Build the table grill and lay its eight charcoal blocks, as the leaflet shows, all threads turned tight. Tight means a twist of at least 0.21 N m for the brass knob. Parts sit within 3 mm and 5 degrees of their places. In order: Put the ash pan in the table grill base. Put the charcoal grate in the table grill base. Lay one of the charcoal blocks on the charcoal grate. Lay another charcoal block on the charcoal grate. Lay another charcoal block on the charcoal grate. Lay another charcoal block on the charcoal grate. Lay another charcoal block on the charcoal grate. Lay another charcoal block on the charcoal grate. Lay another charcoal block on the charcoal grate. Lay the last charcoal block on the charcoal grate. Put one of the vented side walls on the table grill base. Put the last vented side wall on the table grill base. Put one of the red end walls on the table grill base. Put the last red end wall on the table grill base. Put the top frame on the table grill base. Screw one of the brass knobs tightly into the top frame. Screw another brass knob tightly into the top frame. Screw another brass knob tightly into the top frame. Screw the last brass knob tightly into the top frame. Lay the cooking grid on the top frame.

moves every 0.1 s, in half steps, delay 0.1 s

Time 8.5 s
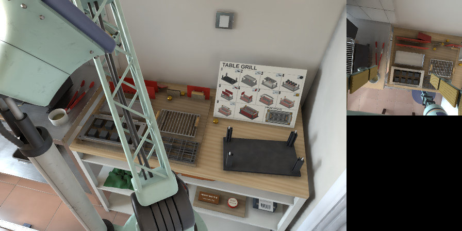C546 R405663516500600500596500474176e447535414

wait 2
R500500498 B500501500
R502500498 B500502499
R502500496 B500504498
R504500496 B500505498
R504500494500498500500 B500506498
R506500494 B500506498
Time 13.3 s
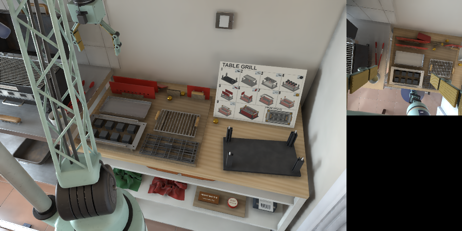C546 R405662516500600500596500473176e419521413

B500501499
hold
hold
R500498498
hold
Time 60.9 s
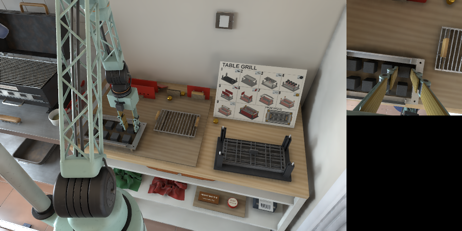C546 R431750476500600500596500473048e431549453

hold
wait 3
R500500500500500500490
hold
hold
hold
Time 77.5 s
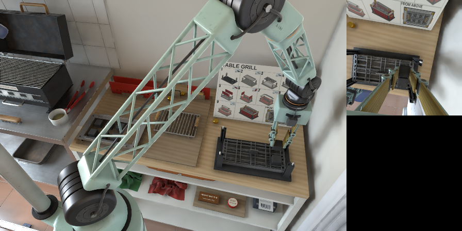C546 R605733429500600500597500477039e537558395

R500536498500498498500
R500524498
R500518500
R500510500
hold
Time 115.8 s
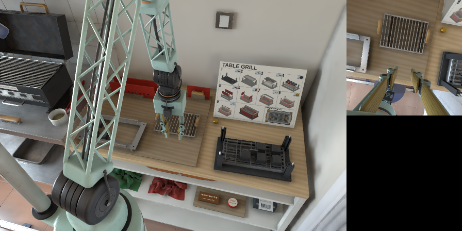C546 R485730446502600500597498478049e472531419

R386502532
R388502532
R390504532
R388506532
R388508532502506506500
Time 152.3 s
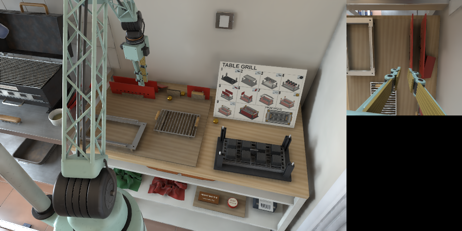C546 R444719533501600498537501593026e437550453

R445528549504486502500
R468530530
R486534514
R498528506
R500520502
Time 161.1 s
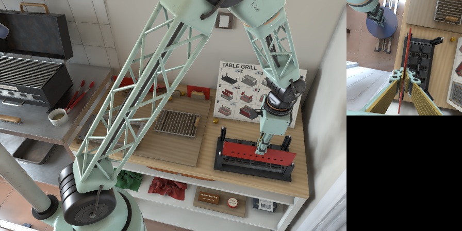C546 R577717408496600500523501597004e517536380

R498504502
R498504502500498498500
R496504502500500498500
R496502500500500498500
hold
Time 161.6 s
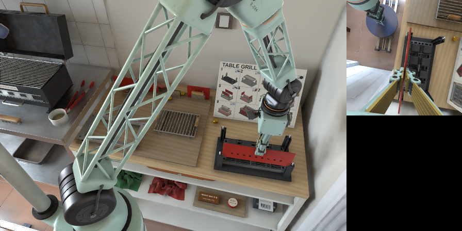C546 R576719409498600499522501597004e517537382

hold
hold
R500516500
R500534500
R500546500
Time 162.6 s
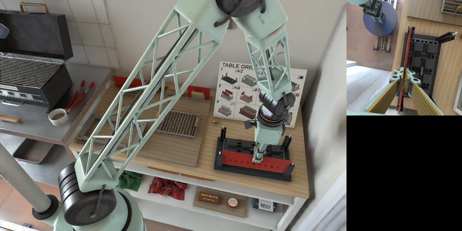C546 R576732409499600499522501597004e526544386

R500520500
R500512500
hold
hold
R500504500500500500516
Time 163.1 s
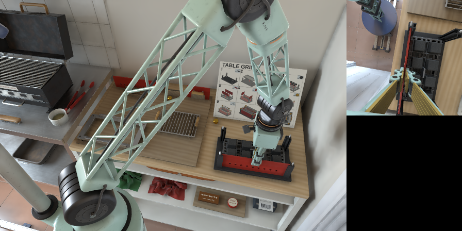C546 R576738409499600499522501597004e529548387

hold
hold
hold
hold
hold
hold
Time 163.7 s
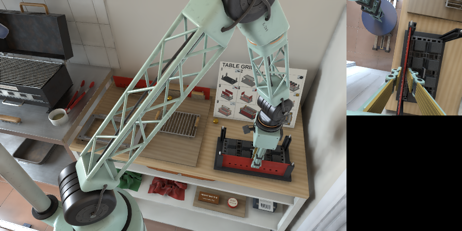C546 R576738409499600499522501597022e529548388

hold
R500476500
R498454500
R494444504
R490452514
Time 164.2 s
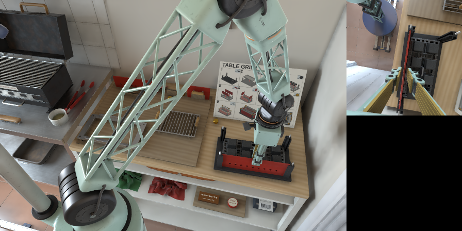C546 R576732409500600499523501597022e526545386

R470460536
R447464557500500500504
R429472577
R419476587
R415482593
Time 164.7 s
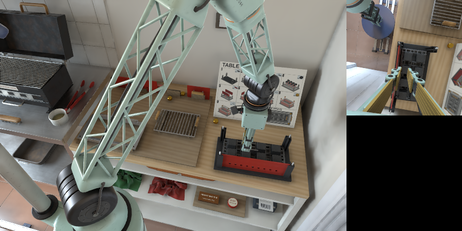C546 R564722422501600499523501597026e513537390

R415486595
R413488593502502504500
R413490593
R413492593
R415494593
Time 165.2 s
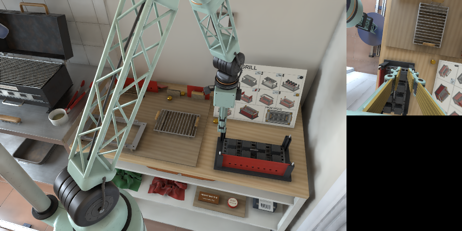C546 R541718447501600498524502597026e497533404

R413494593
R413496593
R413496595504502504500
R415498597
R415498593
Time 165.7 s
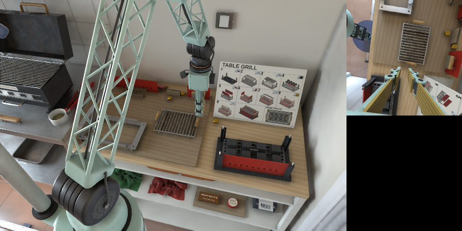C546 R518717471501600498525502597026e482534418

R413500593
R413500595
R413502595
R413502595
R413504595504502504500
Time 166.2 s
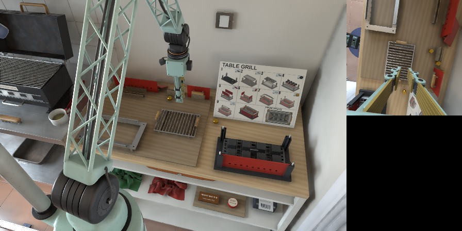C546 R495716496501600498525502597026e468537431

R415504595
R415504595
R413506595504500502500
R413508595
R413508595
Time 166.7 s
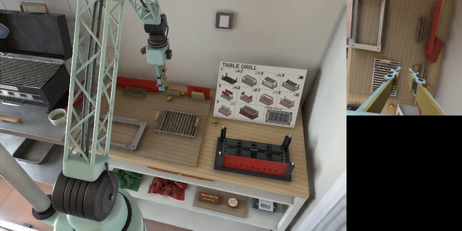C546 R472717520501600498525502597026e454544444

R415510595
R415512593504502502500
R415514593
R417516589
R425518585
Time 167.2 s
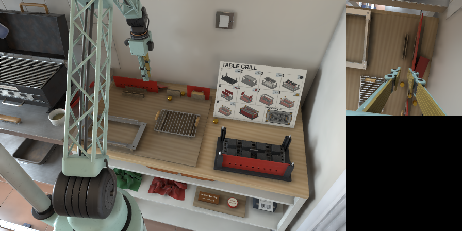C546 R449720545501600498526502596026e441555458

R437522571506500504500
R451526555
R472530532
R488532516
R498528504
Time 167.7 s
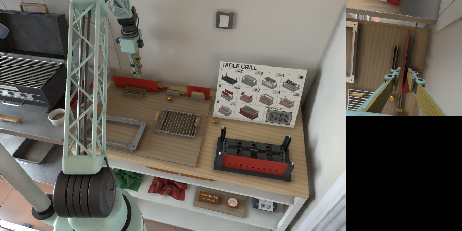C546 R436726559501600498526501596026e433566468

R500520502
hold
R500502500
hold
hold
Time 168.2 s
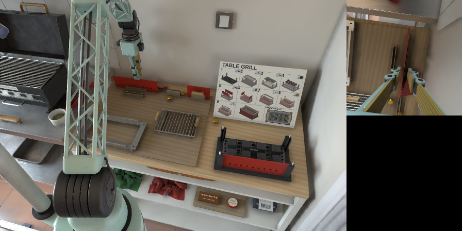C546 R436729559500600500526500596026e433568470

R492508496
R482518494500502500500
R478530496
R482536500
R486536504
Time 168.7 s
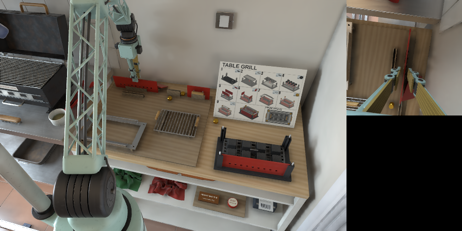C546 R432734558500600500527500596026e431569471

R490530504
R492522502
R494512500
R498506500
hold
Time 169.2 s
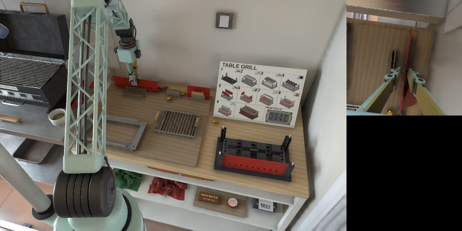C546 R430740559500600500527500596026e430573474

hold
R500500500500500500474
hold
hold
hold
hold
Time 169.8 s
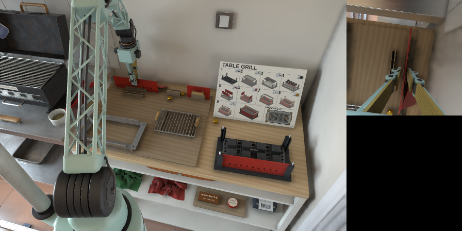C546 R430740559500600500527500596016e430573474

hold
hold
hold
hold
hold
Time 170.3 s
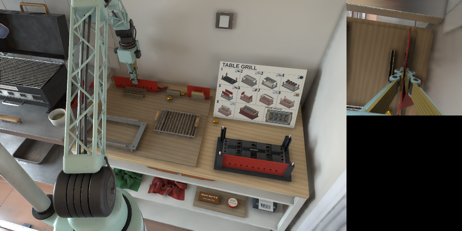C546 R430740560500600502527498596004e429573474

R498474496
R500448494
R506420490
R516412482
R542414467
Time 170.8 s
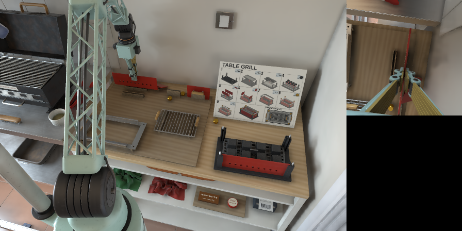C546 R431731559500600500527500596004e430568470

R569422449
R587438437
R595448431
R599460429496498500500
R599466427
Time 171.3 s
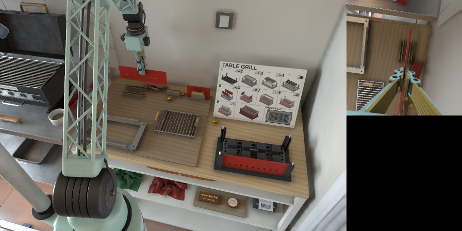C546 R449713545499600502527499596004e440551455

R599472427
R599474425498500498500
R601478425
R601480423
R601482425496498500500
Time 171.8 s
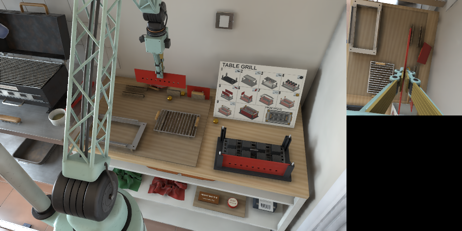C546 R475706526498600502526498597004e454541441

R603484425
R603488425
R601490423
R603490423
R603490425
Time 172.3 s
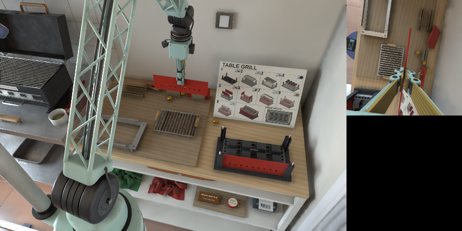C546 R502703506497600502525499597004e469536428

R603494425498498498500
R603496423
R603496423
R601496425
R603498425496500498500
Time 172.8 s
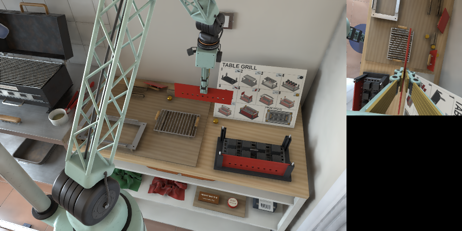C546 R529701486497600502524499597004e483533417

R603500425
R603502425498498498500
R601504423
R601506423
R601510425
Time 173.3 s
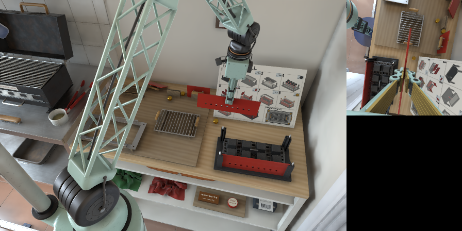C546 R556702466496600502523499597004e498535407

R597512429
R591516435
R577518445
R557522459
R532526474
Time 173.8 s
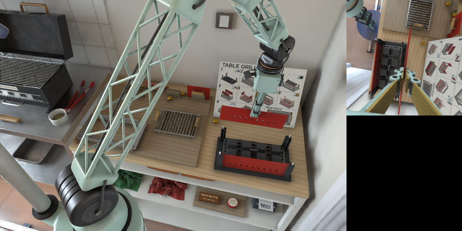C546 R580706448495600501523500597004e513540399

R516530490
R506524498498498498500
R500516502
R500508502
hold
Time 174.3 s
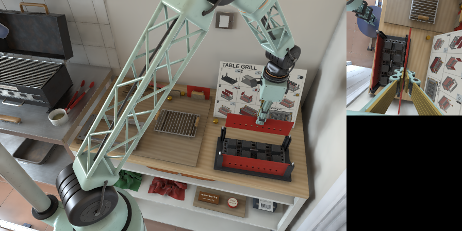C546 R585712445497600500522500597004e518544399

R500498500
hold
hold
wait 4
R500478500
R496460500
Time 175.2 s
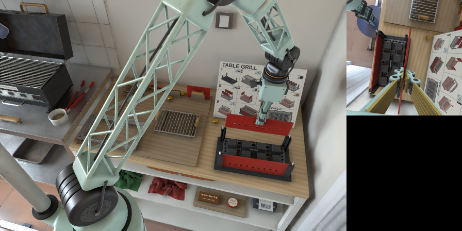C546 R585713445497600500522500597004e518544399

R478454508
R458464517
R426470529
R399476539500502500500
R383480544
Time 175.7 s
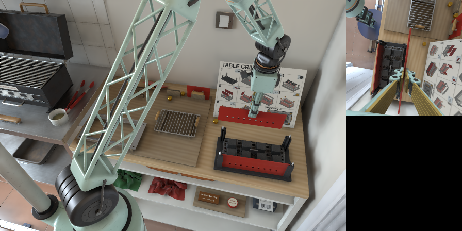C546 R573703450498600501523500597004e509537398

R379486546
R377490546
R377492546
R377494546500500504500
R377496548
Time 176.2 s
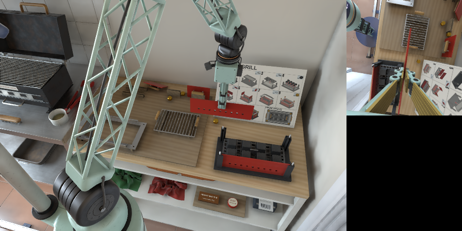C546 R541701462500600500524500597004e489529403

R375500548
R377500546
R377502546502502504500
R377506548
R377506548
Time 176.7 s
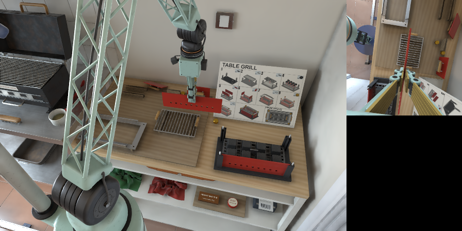C546 R508701474501600500525500597004e471525409

R377508548
R377510546
R377512546
R379514546500502504500
R379518548
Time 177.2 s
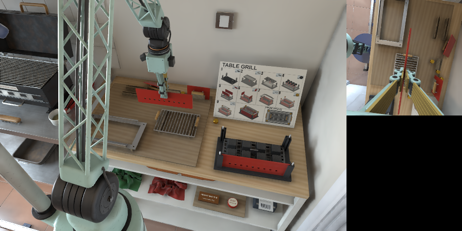C546 R475704486501600500525500597004e454525417

R379522548
R379524548
R381528546
R381534546502500504500
R383542546
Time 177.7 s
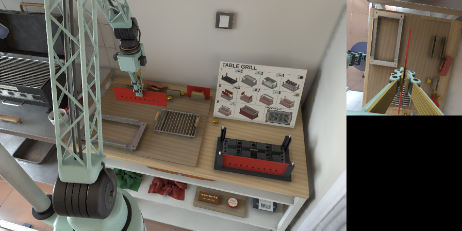C546 R443711498502600499526500597004e438530429

R389548544
R407558537
R428560529
R452554519
R474546512
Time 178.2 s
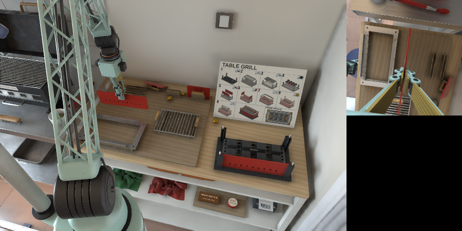C546 R419725508502600499526500597004e423540443

R490532506
R498520502
R500508500
R500502500500502500500
hold
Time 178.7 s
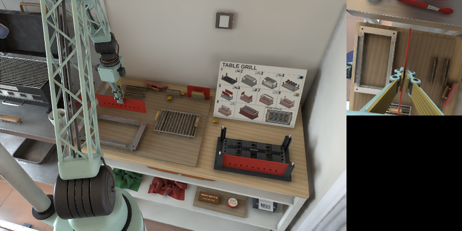C546 R416732509500600500526500597004e421545449

hold
hold
R500502500
R500506500
R500508500
R500508500
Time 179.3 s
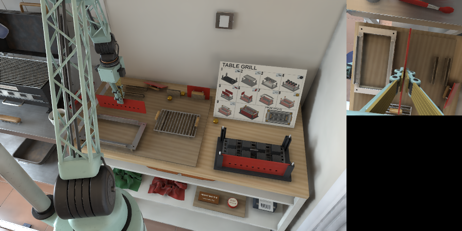C546 R416733509500600500527500596004e421546450

R500508500
R500510500
R500508498
R500508500
R500508500
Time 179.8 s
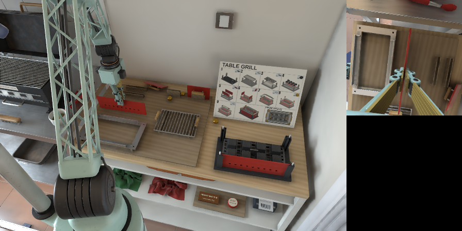C546 R416735509500600500527500596004e421548451

R500510500
R500508500
R500506500
R500508500
R500508500
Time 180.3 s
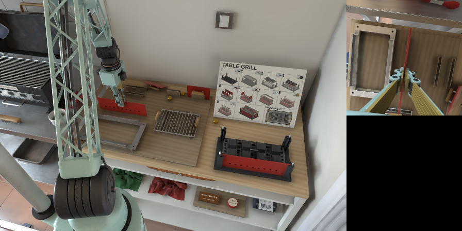C546 R416738509500600500527500596004e420549453

R500508500
R500508498
R500510500
R500510500
R500514500
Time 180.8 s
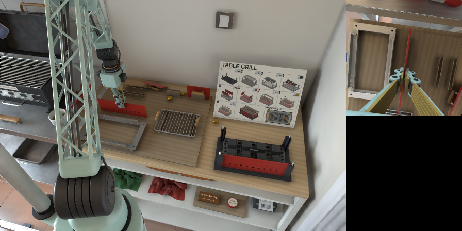C546 R416740509500600500527500596004e420551455

R500498500
hold
hold
hold
hold
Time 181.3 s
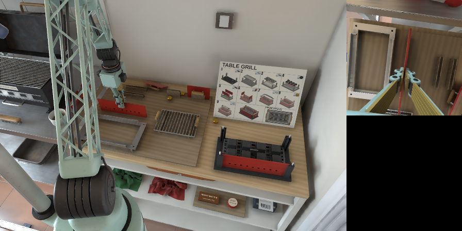C546 R416740509500600500527500596004e420551455

hold
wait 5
R500500500500500500510
R500502500500500500507
hold
hold
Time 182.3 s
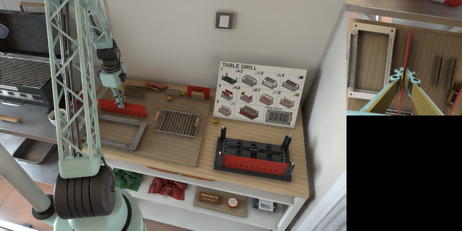C546 R416740509500600500527500596005e420551455

hold
hold
hold
hold
hold
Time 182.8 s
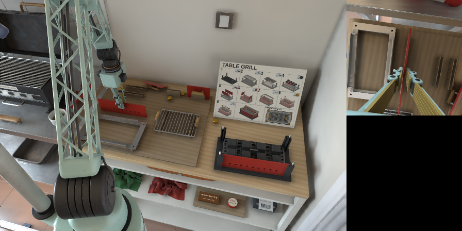C546 R416740509500600500527500596013e420551455

R490500502
R482500504
R478500506
R478500506
R478500506
R478500508
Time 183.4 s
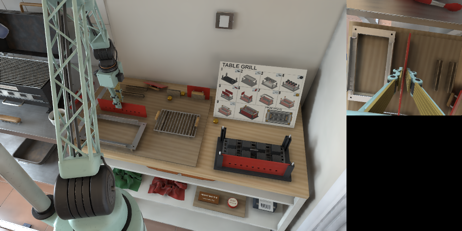C546 R412740510500600500527500596013e417551455

R478500508
R478500506
R478500506
R478500506
R478500506
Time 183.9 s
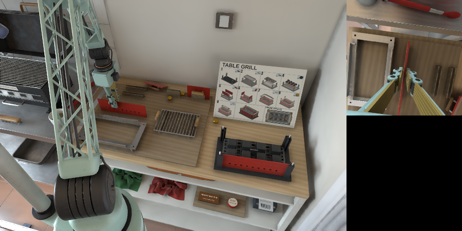C546 R406740512500600500527500596013e413552456

R478498506
R482500506
R486500506
R492500504
hold
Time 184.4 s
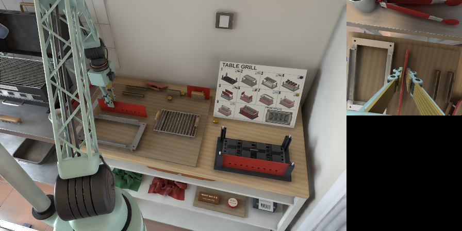C546 R401740513500600500527500596013e410553456

hold
R500500500500500500487
hold
hold
hold
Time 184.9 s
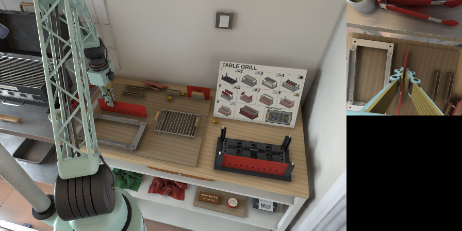C546 R401740513500600500527500596005e410553456

hold
hold
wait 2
R500478500
R500458500
R502450494
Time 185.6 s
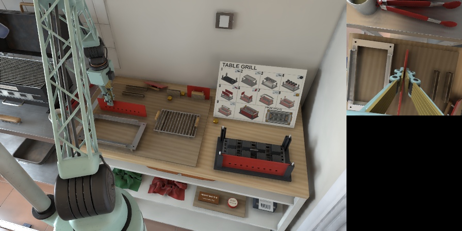C546 R401738513500600500527500596004e410552455

R504456488
R518452472
R537440457
R561438445500500500500
R581440439
